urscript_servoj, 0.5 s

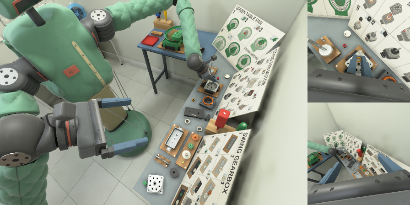R joints 59 34 -27 123 -100 78 6, 694 -62 524, 38 80 -48, 90 -43 0, 110. L joints 70 80 -94 125 -145 78 102, 638 535 84, 43 43 -79, 70 -71 0, 14. Torso joints 707. Camera 880 -112 824, -49 32 -81, 73 65 -18
servoj([1.0268, 0.5922, -0.4731, 2.1480, -1.7405, 1.3659, 0.0991]) # right
rq_move(0) # right
servoj([1.2232, 1.3956, -1.6347, 2.1757, -2.5375, 1.3586, 1.7820]) # left
rq_move(223) # left
set_torso([0.707])

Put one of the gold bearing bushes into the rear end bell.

servoj([1.0291, 0.5917, -0.4730, 2.1474, -1.7399, 1.3670, 0.1001]) # right
servoj([1.2291, 1.3743, -1.7113, 2.1625, -2.5962, 1.2759, 1.7638]) # left
rq_move(238) # left
set_torso([0.706])
